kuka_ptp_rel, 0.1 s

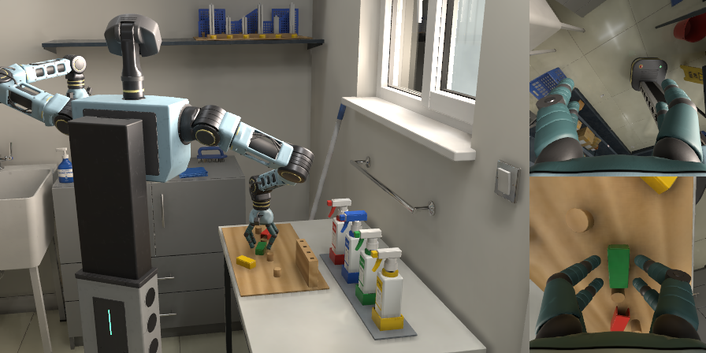R joints 32 64 -70 106 -124 66 128, 363 -290 40, 0 0 -100, -14 99 0, 44, tips 18 -30 131, 19 30 131, -19 30 131, -19 -30 131. L joints 29 111 -13 117 114 -96 111, 342 410 436, 0 0 -100, 0 -100 0, 112, tips 19 66 131, 19 -66 131, -19 -66 131, -19 66 131. Torso joints 830. Base. Camera -1424 -888 840, 91 30 -28, 31 -95 0

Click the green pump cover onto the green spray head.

R: PTP_REL {A1 -0.06, A2 -0.01, A3 -0.03, A4 -0.03, A5 -0.06, A6 -0.08, A7 0.02}
R: GRIP(44.0)
